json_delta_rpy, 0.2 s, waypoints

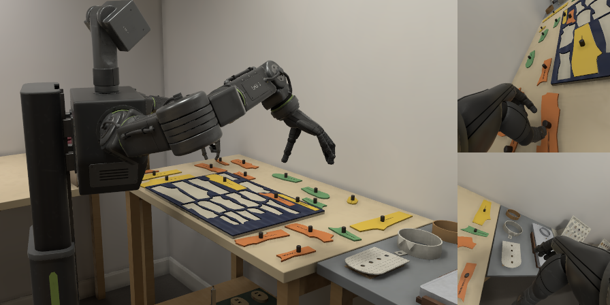R 457 -320 1122, 0 0 -100, 96 -29 0, 81, tips 13 -10 103, 18 89 104, 3 90 105, -11 90 102, -24 88 86. L 489 597 898, 0 -1 -100, -86 50 0, 16, tips 13 -20 104, 13 -59 105, 5 -37 62, -8 -34 55, -18 -33 50. Base. Camera -68 -1404 1432, 29 93 -24, 95 -30 0

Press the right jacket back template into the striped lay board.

{"right": {"position": {"x": -0.2, "y": -0.7, "z": -0.2}, "rotation": {"roll": -0.1, "pitch": -0.2, "yaw": 0.3}, "thumb": {"thumb_x": -0.1, "thumb_y": 0.0, "thumb_z": 0.0}}, "left": {"position": {"x": 0.3, "y": 0.9, "z": -5.1}, "rotation": {"roll": 0.5, "pitch": 0.0, "yaw": 0.5}, "grip": 0.18, "thumb": {"thumb_x": 0.0, "thumb_y": -1.9, "thumb_z": 0.0}, "index": {"index_x": 0.0, "index_y": 2.4, "index_z": 0.0}, "middle": {"middle_x": 0.0, "middle_y": 0.0, "middle_z": 0.1}, "ring": {"ring_x": -0.1, "ring_y": -0.1, "ring_z": -0.6}, "little": {"little_x": -0.1, "little_y": 0.1, "little_z": 0.6}}}
